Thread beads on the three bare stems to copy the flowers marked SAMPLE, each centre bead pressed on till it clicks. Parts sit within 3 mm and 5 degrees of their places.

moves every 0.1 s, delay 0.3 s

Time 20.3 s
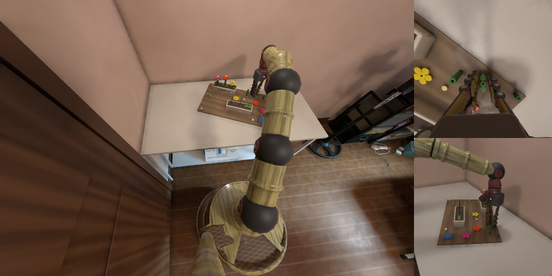C559 R586675445501600500593499537021e562580345

hold
hold
hold
hold
hold
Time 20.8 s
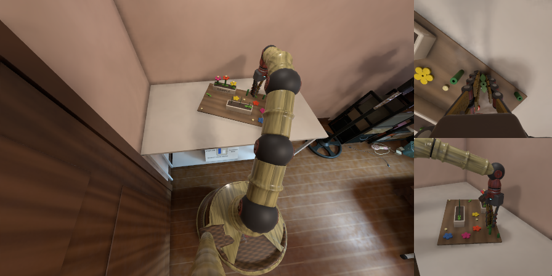C559 R586675445500600500593500536014e562580345

R501486499
R501474499
R500459499500497499500
R496452495500493499500
R489454488500488500500
R483459481500483500500
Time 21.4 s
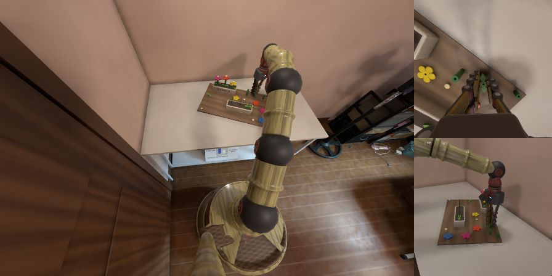C559 R586666444500600500592500538013e562577343

R477464474500479500500
R474469470499477500500
R471475467499476500500
R470480465499475500500
R469485463499476500500
